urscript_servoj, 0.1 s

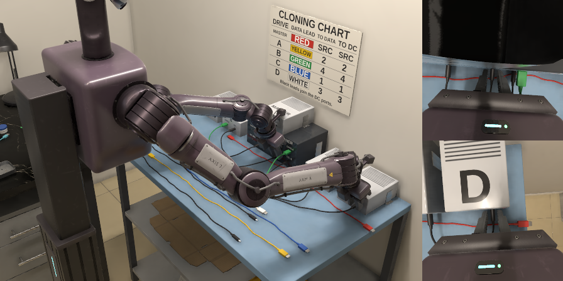R joints 38 28 -5 50 -48 -51 40, 676 -404 37, 42 0 -91, 0 -100 0, 22. L joints 49 -9 -43 41 -23 -63 63, 678 -43 41, 42 0 -91, 0 -100 0, 21. Torso joints 792. Base. Camera -400 -1090 995, 51 69 -52, 80 -60 -1
servoj([0.6607, 0.4820, -0.0858, 0.8701, -0.8428, -0.8928, 0.6916]) # right
rq_move(205) # right
servoj([0.8582, -0.1498, -0.7431, 0.7182, -0.3950, -1.0965, 1.0924]) # left
rq_move(206) # left
set_torso([0.792])
set_base([0.000, 0.000, 0.0000])

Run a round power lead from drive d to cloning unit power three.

servoj([0.6539, 0.4842, -0.0844, 0.8786, -0.8425, -0.8901, 0.6935]) # right
servoj([0.8539, -0.1462, -0.7458, 0.7268, -0.3944, -1.0979, 1.0948]) # left
set_base([0.000, 0.000, -0.0001])
